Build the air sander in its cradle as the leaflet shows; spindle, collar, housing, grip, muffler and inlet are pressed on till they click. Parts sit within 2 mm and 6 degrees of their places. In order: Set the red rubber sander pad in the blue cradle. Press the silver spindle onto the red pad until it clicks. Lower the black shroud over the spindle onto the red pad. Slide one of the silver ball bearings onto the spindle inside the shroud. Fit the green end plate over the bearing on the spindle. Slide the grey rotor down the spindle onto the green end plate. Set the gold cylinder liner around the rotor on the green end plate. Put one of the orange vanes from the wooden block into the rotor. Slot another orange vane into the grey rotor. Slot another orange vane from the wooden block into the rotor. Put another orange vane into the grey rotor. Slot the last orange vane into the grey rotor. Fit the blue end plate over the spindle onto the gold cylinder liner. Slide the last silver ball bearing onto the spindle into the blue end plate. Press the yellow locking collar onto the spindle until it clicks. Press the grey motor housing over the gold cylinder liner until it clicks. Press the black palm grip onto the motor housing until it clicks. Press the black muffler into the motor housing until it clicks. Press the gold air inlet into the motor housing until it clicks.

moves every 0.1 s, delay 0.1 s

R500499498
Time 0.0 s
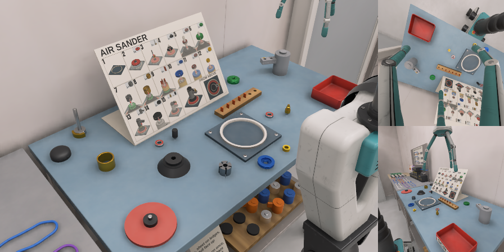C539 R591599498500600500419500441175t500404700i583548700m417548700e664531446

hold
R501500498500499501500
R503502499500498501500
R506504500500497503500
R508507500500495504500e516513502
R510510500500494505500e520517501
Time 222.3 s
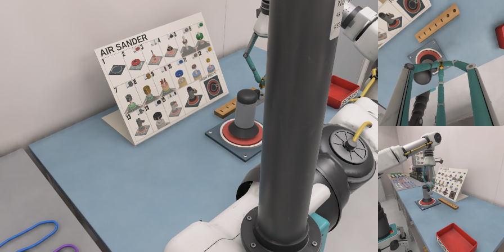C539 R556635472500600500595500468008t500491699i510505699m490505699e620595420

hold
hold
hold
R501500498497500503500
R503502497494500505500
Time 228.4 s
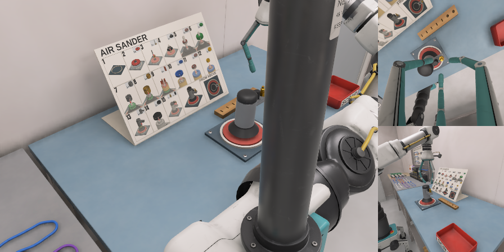C539 R556624470500600500595500468050t500469700i527515699m473516699e619590421

Re502487496
hold
hold
hold
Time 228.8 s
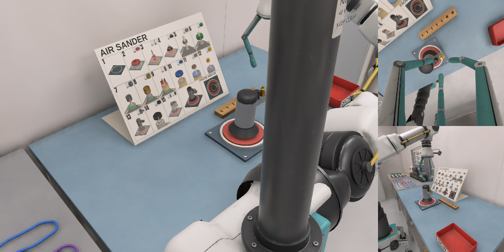C539 R556621469500600500595500468050t500469700i527516699m473516699e619586420

hold
hold
hold
hold
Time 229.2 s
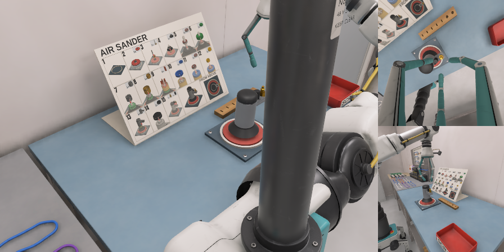C539 R556621470500600500595500468050t500469700i527516699m473516699e619586420

hold
hold
hold
hold
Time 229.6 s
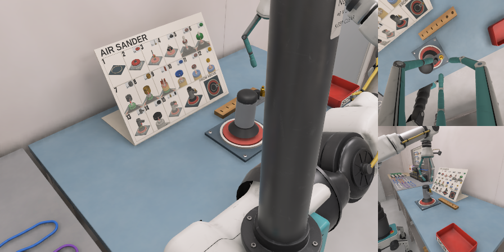C539 R556621470500600500595500468050t500469700i527516699m473516699e619586420

done
